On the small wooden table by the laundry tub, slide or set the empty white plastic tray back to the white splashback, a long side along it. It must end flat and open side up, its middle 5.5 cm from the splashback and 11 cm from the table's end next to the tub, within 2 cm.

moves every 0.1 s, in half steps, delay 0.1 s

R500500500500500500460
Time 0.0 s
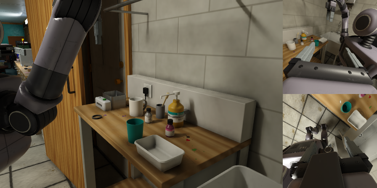C514 R451500425500600500598500482094e467480363 L361507469586511451451500413094e290562466

R505506497500504500460
R515516493502510498460e523516493
R526528486503518495500e539528490
R535538482503528493500e538530477
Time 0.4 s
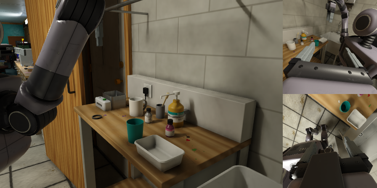C514 R453502424501600501597499477092e469481363 L361507469586511451451500413094e290563466

R537540480505534493463
R535538480505534493500
R535538482504534491500
R533536485504534491500
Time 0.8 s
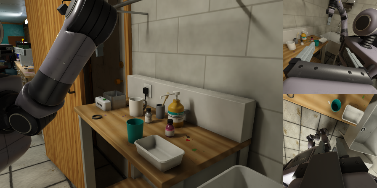C514 R462512419508600504587495451040e476488355 L361507469586511451451500413094e290562466

R531534483505534493500
R531532483505534493500
R530532485504534491500
R528530486504534491500
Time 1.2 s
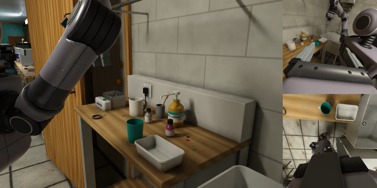C514 R468519416515599504571492431040e478492349 L361507469586511451451500413094e290562466

R527530484504534491500
R527530484507534492500e496510474
R526530486507534492500
R526528486504536491500
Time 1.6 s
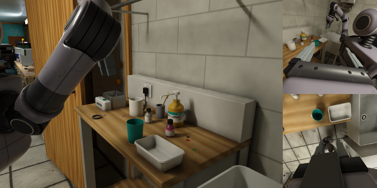C514 R474525413521598504553492416040e478494345 L361507469586511451451500413094e290562466

R526528486504536491500
R525528484504534491500
R525530484504534491500
R525530484505534493500e504514489
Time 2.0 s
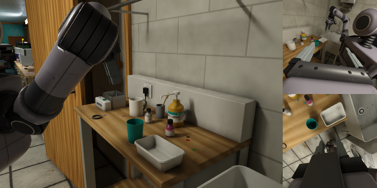C514 R479532410528596501529492405040e477496341 L361507469586511451451500413094e290562466

R526530486505534493500
R526530486504534491500
R523528485504534491500
R523530485504534491500
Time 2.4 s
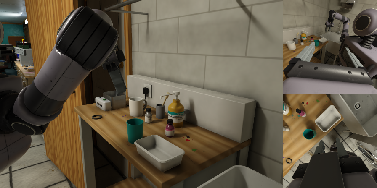C514 R485538407533594496503495400040e477498339 L361507469586511451451500413094e290562466

R524530487505534493500
R523532485505536493500
R523532485506534490500
R523532485506534490500e510512500
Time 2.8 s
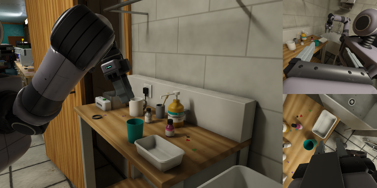C514 R490546403537592490474500404040e476497337 L361507469586511451451500413094e290562466

R523534485504534491500e519516502
R524536487505534493500
R523536485505534493500
R523538485504534491500
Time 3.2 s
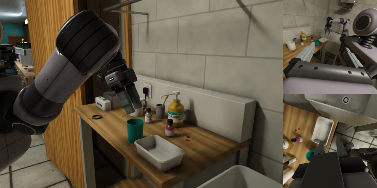C514 R495553401539591484452505412040e478499337 L361507469586511451451500413094e290562466

R523540485504534491500
R523542485504534491500
R523546485504534491500
R525552484506534490500
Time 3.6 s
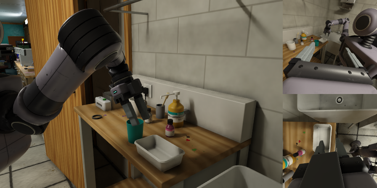C514 R500562397539589476432511428040e479499339 L361507469586511451451500413094e290562466

R524556487505528493500
R522560489503522495500
R519556492502514498500
R515544493502506498500
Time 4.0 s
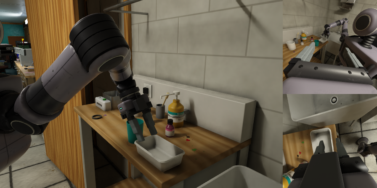C514 R506575394538588471419516443040e483500343 L361507469586511451451500413094e290562466

R507526496
hold
hold
hold
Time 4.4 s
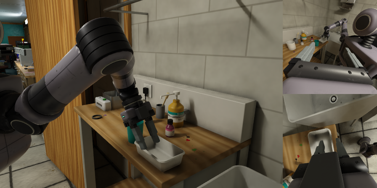C514 R506579394538588471419517444040e484501344 L361507469586511451451500413094e290562466

hold
R503512495
R508526490
R508538490
R508542492
R508538498
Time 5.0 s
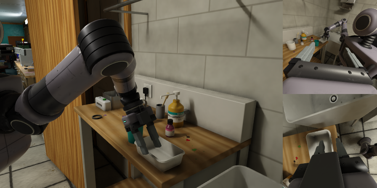C514 R508584392538588471419517444040e485502344 L361507469586511451451500413094e290562466

R504528501
R502516500
hold
hold
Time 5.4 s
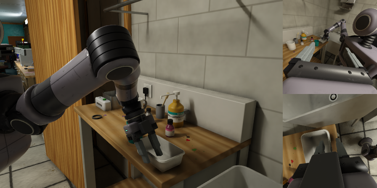C514 R509590392538588471419517444040e487504346 L361507469586511451451500413094e290562466

hold
R498498502500500500460
hold
R500500500
hold
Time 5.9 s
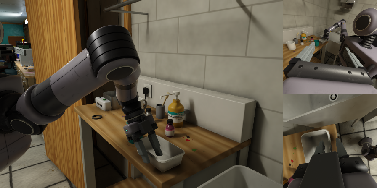C514 R509590392538588471419517444040e487504346 L361507469586511451451500413094e290562466

hold
hold
hold
hold
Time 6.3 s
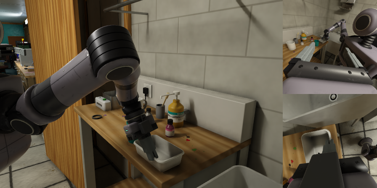C514 R509590392538588471419517444002e487504346 L361507469586511451451500413094e290562466

R502494500
R504482501
R509474504
R516476507
R516484509
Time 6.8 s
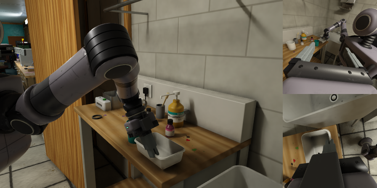C514 R510587393538588471419517444002e486503345 L361507469586511451451500413094e290562466

hold
R502498502
hold
hold
R511500506
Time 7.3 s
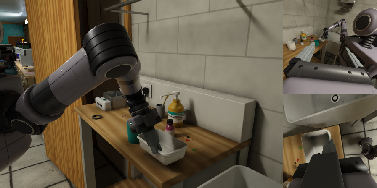C514 R512585394538588471419517444002e486503346 L361507469586511451451500413094e290562466

R525500513
R544500521
R559500528
R574500537
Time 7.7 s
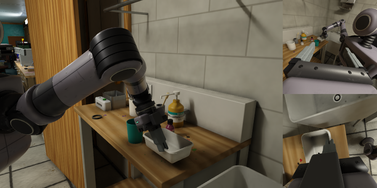C514 R521585398538588471419516444002e490507349 L361507469586511451451500413094e290562466

R584500545
R590500548
R588500548
R577500545
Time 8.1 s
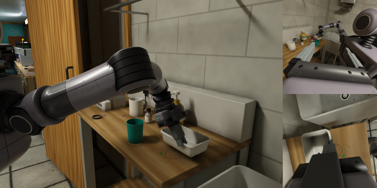C514 R537585407538588471419516444002e496514355 L361507469586511451451500413094e290562466

R562500542
R556500539
R551502536e511522549
R544502533e500484557
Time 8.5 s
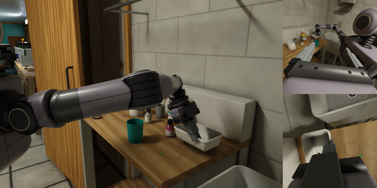C514 R551585416538588471419516444002e501526364 L361507469586511451451500413094e290562466

R539498537e494466565
R540498542e488464578
R546504551
R547508555
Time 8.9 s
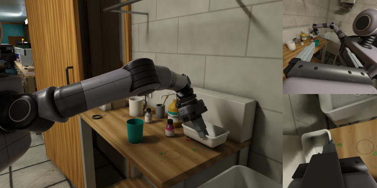C514 R561586425538588471419517444002e499521384 L361507469586511451451500413094e290562466

R536514543
R527516531
R520516518
R515514511
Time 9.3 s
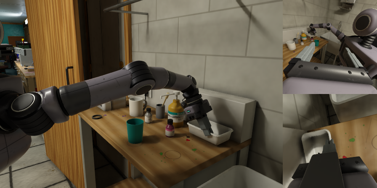C514 R567589432538588471419517444002e498525396 L361507469586511451451500413094e290563466

R507508505
hold
hold
hold
hold
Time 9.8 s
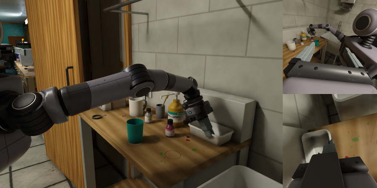C514 R568590433538588471419517444002e497527399 L361507469586511451451500413094e290562466

hold
R500500498
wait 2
R500502500
R500504500500500500540
R500506500500500500540
R500506500498500500540
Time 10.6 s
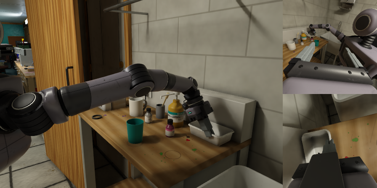C514 R568590433538588471419517444002e497527399 L361507469586511451451500413094e290562466

R502504500498500500540
R500498500500500500514
hold
R500500500
